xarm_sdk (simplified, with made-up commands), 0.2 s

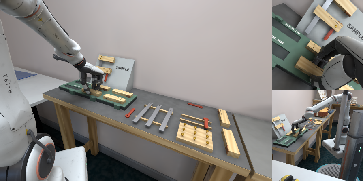R 244 495 43, 1 0 -100, 73 68 1, 27, tips 21 44 175, 33 92 177, 9 92 177, -15 61 79, -31 60 72. Base. Camera 216 -267 392, 35 84 -42, 93 -36 6
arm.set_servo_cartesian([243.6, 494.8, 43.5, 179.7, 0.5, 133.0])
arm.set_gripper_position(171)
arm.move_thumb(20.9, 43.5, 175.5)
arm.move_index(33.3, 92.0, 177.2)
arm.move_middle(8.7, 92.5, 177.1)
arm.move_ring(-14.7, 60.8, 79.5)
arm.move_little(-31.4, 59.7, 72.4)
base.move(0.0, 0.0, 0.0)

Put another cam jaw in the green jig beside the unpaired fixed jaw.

arm.set_servo_cartesian([243.9, 494.4, 43.7, 179.6, 0.6, 133.0])
arm.set_gripper_position(78)
arm.move_thumb(21.8, 56.5, 171.5)
arm.move_index(32.3, 85.5, 175.2)
arm.move_middle(8.7, 85.9, 174.6)
arm.move_ring(-15.0, 61.2, 79.0)
arm.move_little(-30.8, 59.6, 72.4)
base.move(0.0, -0.2, 0.0)
